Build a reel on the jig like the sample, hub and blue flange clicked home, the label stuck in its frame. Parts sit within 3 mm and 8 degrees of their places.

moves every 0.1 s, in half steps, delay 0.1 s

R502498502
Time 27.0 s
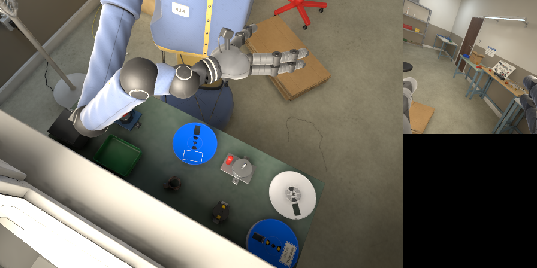C569 R551625362586507550550469419152t500408677i515590678m485590678e410703342

hold
R504500501498500500500
R504500503496500501500
R504500503496500499500
R506502503494500499500
R508504501490500497500
R508504501488502498500
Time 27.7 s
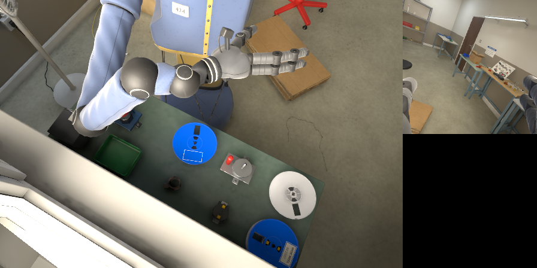C569 R551626362586508550550466420152t500408677i515590678m485590678e409702342

R508504503488502498500
R508504503485500496500
R508506503483500494500
R510508503481500494500
R511508505479500495500
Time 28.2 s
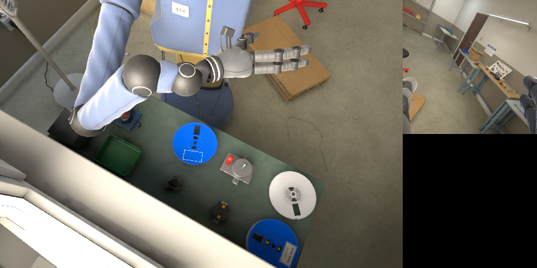C569 R553627362587511548547453425152t500408677i515590678m485590678e408700341

R512510502477500495500
R512510502475502495500
R512510502473500493500e481474496
R510512503471500494500
R510514501469500494500
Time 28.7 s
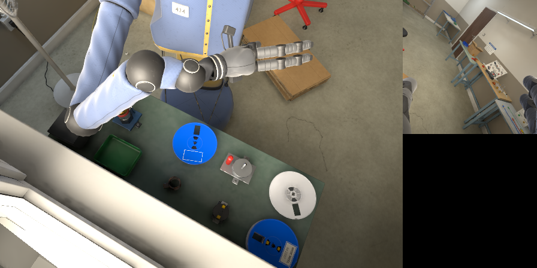C569 R555631362588517545544435438152t500408677i515590678m485590678e406695340

R512514500467498494500
R514516498465498493500
R512516498465498493500
R510516499463498493500e480472499
R510518499461496493500e478468499
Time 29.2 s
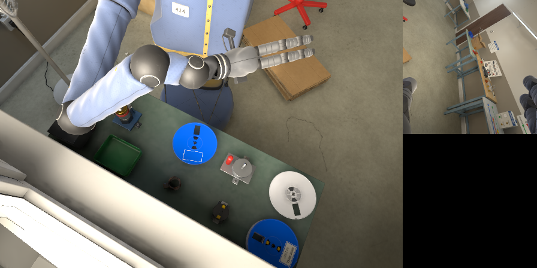C569 R558635361588523541540418459152t500408677i515590678m485590678e403689339

R510520499461496493500e482468498
R510520497459496495500
R509520495457494494500
R509520495455492494500
R507522495455492496500e476468501
